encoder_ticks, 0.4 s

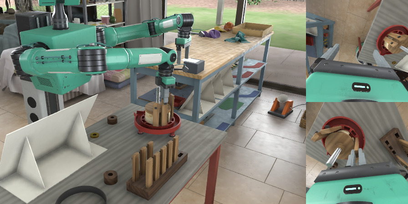R joints 102 10 -102 83 -77 82 23, 603 42 202, 0 0 -100, 74 -67 0, 11. L joints 97 62 -79 102 97 -106 41, 559 378 304, 0 -1 -100, 0 -100 1, 110. Torso joints 581. Base. Camera 1111 -1149 768, -39 82 -41, 90 44 2
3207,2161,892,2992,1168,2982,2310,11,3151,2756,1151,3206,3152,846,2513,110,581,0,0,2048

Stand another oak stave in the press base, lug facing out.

3191,2162,882,2995,1154,2966,2313,0,3151,2756,1151,3206,3152,847,2513,110,581,0,0,2048
